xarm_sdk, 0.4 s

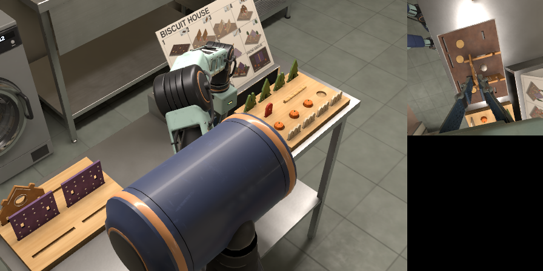R 442 -395 162, 1 -1 -100, 100 -2 1, 17. Base. Camera -280 384 1196, 50 -51 -70, -71 -70 0
arm.set_servo_cartesian([441.5, -395.0, 162.3, 179.3, 0.5, 88.9])
arm.set_gripper_position(105)
base.move(0.0, 0.0, 0.0)

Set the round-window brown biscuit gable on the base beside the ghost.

arm.set_servo_cartesian([469.0, -341.1, 195.7, 179.3, 0.4, 88.9])
arm.set_gripper_position(161)
base.move(0.0, -0.1, 0.0)
